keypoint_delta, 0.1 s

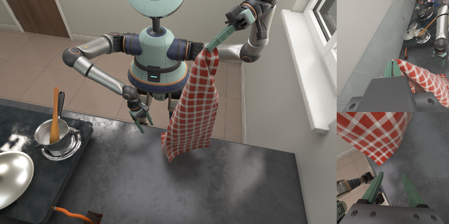R -91 911 587, 33 91 -23, -69 7 -72, 54. L 132 361 516, -73 42 -53, -22 59 78, 2. Camera 1014, 2 80 60, 100 -3 0

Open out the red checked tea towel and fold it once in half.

R500500500 L528516495510500485508503493
